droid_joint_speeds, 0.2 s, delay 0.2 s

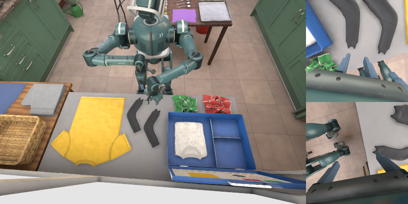R joints 103 30 -92 118 101 -88 3, 352 -64 901, 1 1 -100, 100 -8 1, 110. L joints 99 10 -92 70 -82 92 21, 523 13 908, 0 -1 -100, -62 -78 0, 40. Torso joints 276. Base. Camera 950 50 1725, -46 -5 -89, -1 100 -5

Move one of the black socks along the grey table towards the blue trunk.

[0.00, 0.00, 0.00, 0.01, 0.00, 0.00, 0.00, 0.00, 0.00, 0.00, 0.00, 0.01, 0.00, 0.00, 0.01, 0.63, 0.000, 0.180, 0.143, -0.50]
